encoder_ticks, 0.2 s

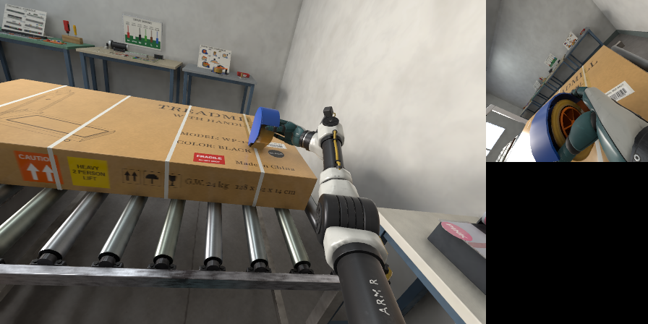R joints 92 54 30 82 -60 32, 680 -649 154, 73 68 -4, 67 -73 -11, 96, tips 17 -22 118, 23 111 119, 5 114 121, -12 119 114, -28 112 97. Torso joints 130. Base. Head -42 16. Camera 203 -64 384, 61 -64 -47, -64 -74 19
3099,2661,2388,2978,1367,2415,96,17,-22,118,23,111,119,5,114,121,-12,119,114,-28,112,97,130,0,0,2048,1569,2230

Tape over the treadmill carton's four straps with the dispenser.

3112,2658,2368,2962,1359,2420,96,17,0,124,19,90,124,5,101,122,-12,107,119,-28,112,97,130,-5,5,2046,1568,2230
